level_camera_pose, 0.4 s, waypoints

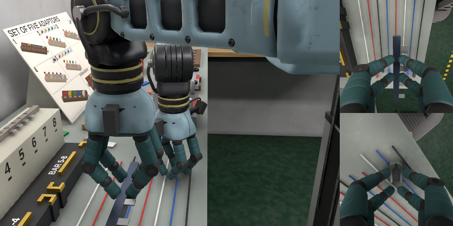R 1 369 588, 0 100 0, 71 1 -71, 15, tips 19 -16 130, 19 16 130, -19 9 129, -19 -11 129. L -63 257 379, 0 100 0, 99 0 -10, 5, tips 19 11 130, 19 -10 130, -19 -10 130, -19 11 130. Base. Camera 392, -1 39 92, 100 2 0
R500592397500600500571501429015t500500500i500500500m500500500r500500500 L484564345500600500599500490005t500500500i500500500m500500500r500500500 B500500500

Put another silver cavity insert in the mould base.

R500590397500600500571501429000t500522489i500468482m500474485r500525485 L484564345500600500599500490000t500477488i499537473m501538470r501462470
